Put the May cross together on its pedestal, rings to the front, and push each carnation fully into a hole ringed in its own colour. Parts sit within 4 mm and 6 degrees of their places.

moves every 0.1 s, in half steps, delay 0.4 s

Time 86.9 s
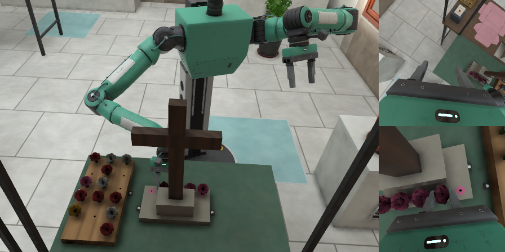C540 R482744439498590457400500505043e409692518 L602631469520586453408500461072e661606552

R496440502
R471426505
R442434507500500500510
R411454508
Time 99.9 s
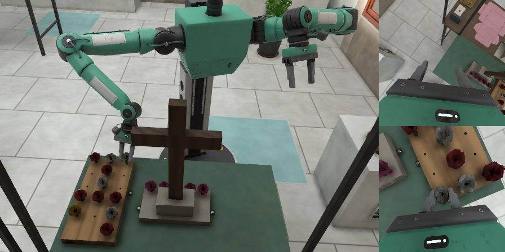C540 R439738475487590459404499529033e381641545 L602631469520586453408500461072e661606552

R523432496494524476500
R526446497492526473500
R528452496490526474500
R527456495490526474500
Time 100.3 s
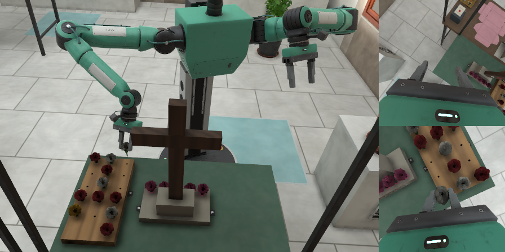C540 R440721475489590458406505535033e381629549 L602631469520586453408500461072e661606552

R528454494492528473500
R528456496491528471500
R528456496489528472500
R527456495490526474500
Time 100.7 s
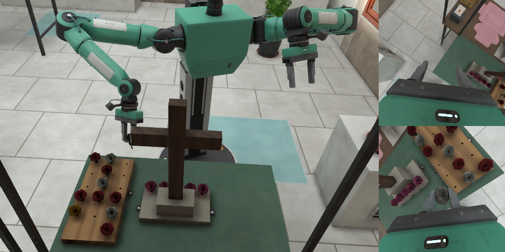C540 R445709474498589454417524550033e381623553 L602631469520586453408500461072e661606552

R527454495492526473500
R527456495492526473500
R528456494490528474500
R531458494490528474500
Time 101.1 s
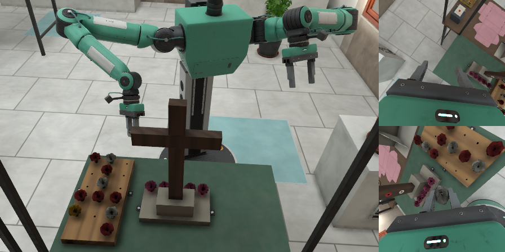C540 R451700472506585448435543563033e380621557 L602631469520586453408500461072e661606552

R533460493492526473500
R534460491492526473500
R536460491490528474500
R539464492490528474500
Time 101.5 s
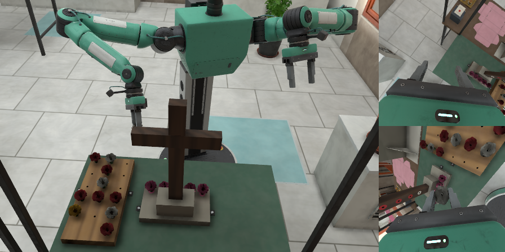C540 R456691471511580441458558570033e380623559 L602631469520586453408500461072e661606552

R542466489490528474500
R543466488490526474500
R544466489489526472500
R546468488491528471500
